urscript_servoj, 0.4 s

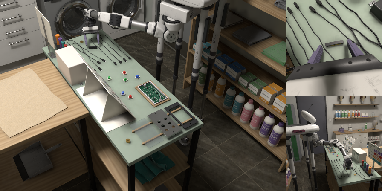R joints 56 101 118 59 82 110 25, 434 -548 35, 44 47 -77, 73 -68 -1, 78. Torso joints 625. Base. Camera 1744 911 1287, -59 -44 -68, -61 79 2
servoj([0.9718, 1.7645, 2.0554, 1.0308, 1.4244, 1.9131, 0.4417])
rq_move(74)
set_torso([0.625])
set_base([0.000, 0.000, 0.0000])

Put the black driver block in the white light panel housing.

servoj([0.9441, 1.7516, 2.0627, 1.0678, 1.4332, 1.8875, 0.4244])
